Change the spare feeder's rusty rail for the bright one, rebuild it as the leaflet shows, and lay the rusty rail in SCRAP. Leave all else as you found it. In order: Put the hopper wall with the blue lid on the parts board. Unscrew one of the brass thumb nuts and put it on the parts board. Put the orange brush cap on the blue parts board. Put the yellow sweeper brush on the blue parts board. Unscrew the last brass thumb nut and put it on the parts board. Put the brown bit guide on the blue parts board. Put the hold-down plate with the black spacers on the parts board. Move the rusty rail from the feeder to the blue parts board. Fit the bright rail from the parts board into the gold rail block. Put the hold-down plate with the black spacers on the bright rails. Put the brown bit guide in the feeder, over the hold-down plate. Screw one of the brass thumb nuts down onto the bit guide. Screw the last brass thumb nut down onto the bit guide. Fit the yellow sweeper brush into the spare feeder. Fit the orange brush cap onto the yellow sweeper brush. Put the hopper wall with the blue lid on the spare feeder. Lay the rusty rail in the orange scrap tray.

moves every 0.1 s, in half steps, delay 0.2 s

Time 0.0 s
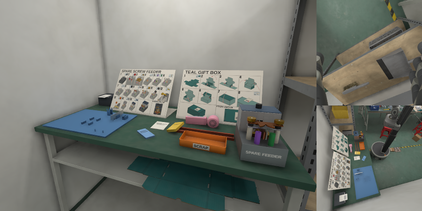C516 R689519305500600500444500583152t500408676i530590678m500590678r470590678e610399272

hold
R496500485
R488500461
R481498434
R476498413
R474500403
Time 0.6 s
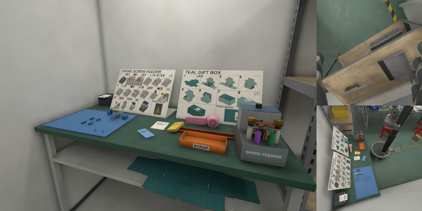C516 R687519297500600500444500583152t500408676i530590678m500590678r470590678e608396268

R472500400
R470500399
R471498397
R473498399
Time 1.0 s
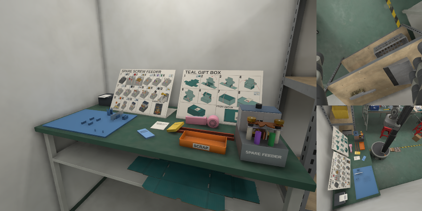C516 R680519275501600501444500583152t500408676i530590678m500590678r470590678e604389257

R473500401
R475500414
R481500431
R488500458
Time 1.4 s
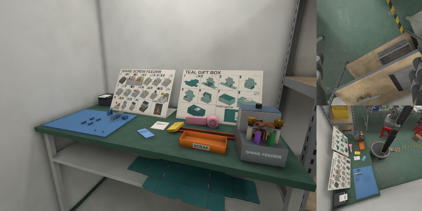C516 R675519255500600501444500583152t500408676i530590678m500590678r470590678e600385250

R496500485
hold
hold
hold
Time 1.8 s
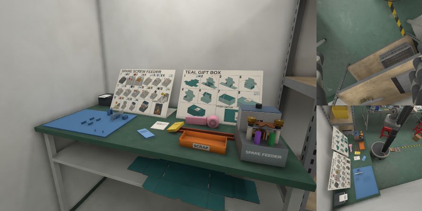C516 R672518248500600500444500583152t500408676i530590678m500590678r470590678e598383246

B500500502
B500500506
B500500512
B500500518
